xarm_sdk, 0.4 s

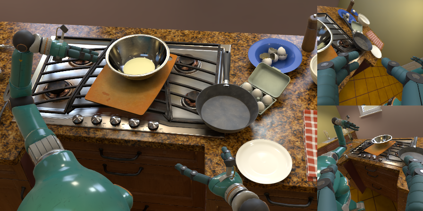R 346 -177 346, 16 96 -23, 96 -21 -19, 126, tips 0 -75 146, 12 74 147, -12 74 147. L 346 379 365, 73 -58 -36, -30 -75 59, 44, tips 0 31 146, 12 -30 147, -12 -30 147. Camera -196 -756 1438, 39 56 -73, 78 -62 -6
right.set_servo_cartesian([346.4, -176.6, 346.1, -139.7, -72.6, 38.6])
right.set_gripper_position(850)
right.move_thumb(0.0, -74.9, 145.6)
right.move_index(11.5, 73.6, 146.7)
right.move_middle(-11.5, 73.6, 146.7)
left.set_servo_cartesian([346.3, 378.5, 364.7, 121.5, -46.2, 27.9])
left.set_gripper_position(296)
left.move_thumb(0.0, 31.3, 145.7)
left.move_index(11.5, -29.8, 146.8)
left.move_middle(-11.5, -29.8, 146.8)

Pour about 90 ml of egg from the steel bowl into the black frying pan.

right.set_servo_cartesian([346.6, -176.6, 345.7, -139.7, -72.5, 38.6])
left.set_servo_cartesian([397.1, 451.5, 346.1, 120.8, -31.4, 36.9])
left.set_gripper_position(300)
left.move_thumb(0.0, 31.5, 146.0)
left.move_index(11.5, -30.2, 147.1)
left.move_middle(-11.5, -30.2, 147.1)
